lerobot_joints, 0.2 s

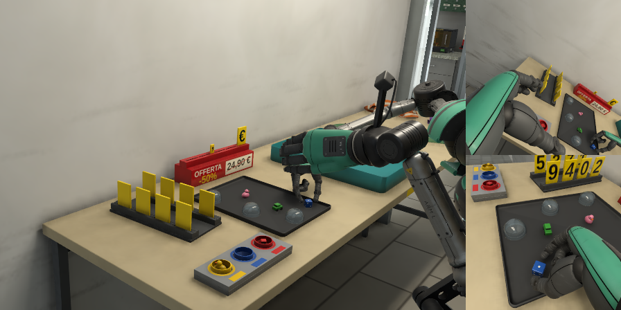R joints 64 106 -79 109 143 -38 -29, 399 -388 880, -8 52 -85, 99 16 0, 19, tips 15 23 125, 15 70 126, 7 44 74, -10 40 66, -21 39 60. L joints 60 36 -13 110 83 -77 65, 512 88 1190, -13 -89 -43, -99 11 5, 96, tips 15 12 123, 21 -106 124, 4 -106 125, -13 -107 122, -28 -104 102. Torso joints 222. Base. Camera 748 994 1480, -8 -94 -32, -100 7 5
{"right_j1.pos": 63.8, "right_j2.pos": 105.8, "right_j3.pos": -79.1, "right_j4.pos": 109.1, "right_j5.pos": 142.8, "right_j6.pos": -37.7, "right_j7.pos": -28.7, "right_grip.pos": 20, "right_thumb_x.pos": 14.6, "right_thumb_y.pos": 23.2, "right_thumb_z.pos": 124.6, "right_index_x.pos": 14.6, "right_index_y.pos": 70.3, "right_index_z.pos": 125.8, "right_middle_x.pos": 6.6, "right_middle_y.pos": 43.8, "right_middle_z.pos": 74.1, "right_ring_x.pos": -9.7, "right_ring_y.pos": 40.0, "right_ring_z.pos": 65.9, "right_little_x.pos": -21.2, "right_little_y.pos": 39.3, "right_little_z.pos": 59.5, "left_j1.pos": 59.6, "left_j2.pos": 36.3, "left_j3.pos": -13.1, "left_j4.pos": 110.1, "left_j5.pos": 82.8, "left_j6.pos": -77.4, "left_j7.pos": 65.3, "left_grip.pos": 100, "left_thumb_x.pos": 15.0, "left_thumb_y.pos": 12.0, "left_thumb_z.pos": 123.1, "left_index_x.pos": 21.1, "left_index_y.pos": -105.6, "left_index_z.pos": 124.2, "left_middle_x.pos": 4.0, "left_middle_y.pos": -106.2, "left_middle_z.pos": 125.3, "left_ring_x.pos": -12.6, "left_ring_y.pos": -106.9, "left_ring_z.pos": 121.5, "left_little_x.pos": -28.1, "left_little_y.pos": -104.4, "left_little_z.pos": 102.2, "t1.pos": 222.0, "forward.pos": 0.0, "left.pos": 0.0, "turn_left.pos": 0.0}

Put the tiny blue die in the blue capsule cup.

{"right_j1.pos": 63.7, "right_j2.pos": 105.6, "right_j3.pos": -79.3, "right_j4.pos": 108.9, "right_j5.pos": 142.9, "right_j6.pos": -37.5, "right_j7.pos": -29.0, "right_grip.pos": 20, "right_thumb_x.pos": 14.8, "right_thumb_y.pos": 22.8, "right_thumb_z.pos": 124.6, "right_index_x.pos": 14.5, "right_index_y.pos": 70.5, "right_index_z.pos": 125.8, "right_middle_x.pos": 6.6, "right_middle_y.pos": 43.8, "right_middle_z.pos": 74.1, "right_ring_x.pos": -9.7, "right_ring_y.pos": 40.0, "right_ring_z.pos": 65.9, "right_little_x.pos": -21.5, "right_little_y.pos": 39.3, "right_little_z.pos": 59.1, "left_j1.pos": 59.6, "left_j2.pos": 36.3, "left_j3.pos": -13.1, "left_j4.pos": 110.1, "left_j5.pos": 82.8, "left_j6.pos": -77.4, "left_j7.pos": 65.3, "left_grip.pos": 100, "left_thumb_x.pos": 15.0, "left_thumb_y.pos": 12.0, "left_thumb_z.pos": 123.1, "left_index_x.pos": 21.1, "left_index_y.pos": -105.6, "left_index_z.pos": 124.2, "left_middle_x.pos": 4.0, "left_middle_y.pos": -106.2, "left_middle_z.pos": 125.3, "left_ring_x.pos": -12.6, "left_ring_y.pos": -106.9, "left_ring_z.pos": 121.5, "left_little_x.pos": -28.1, "left_little_y.pos": -104.4, "left_little_z.pos": 102.2, "t1.pos": 222.0, "forward.pos": -0.1, "left.pos": 0.0, "turn_left.pos": 0.0}
